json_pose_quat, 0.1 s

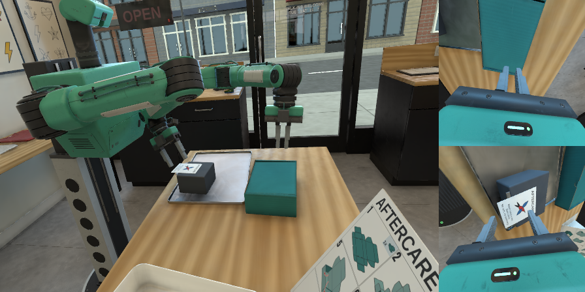R 305 25 110, 46 -20 -87, 88 -3 47, 66. L 705 -25 197, -6 -17 -98, 100 -1 -6, 14. Base. Camera 738 -801 525, -27 88 -38, 96 25 -11
{"right": {"position": [0.305, 0.025, 0.110], "rotation": [0.235, 0.710, 0.656, 0.103], "gripper": 0.066}, "left": {"position": [0.705, -0.025, 0.197], "rotation": [0.038, 0.706, 0.703, -0.081], "gripper": 0.014}, "base": [0.000, 0.000, 0.000]}

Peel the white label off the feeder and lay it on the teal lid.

{"right": {"position": [0.317, 0.021, 0.093], "rotation": [0.233, 0.709, 0.657, 0.104]}}
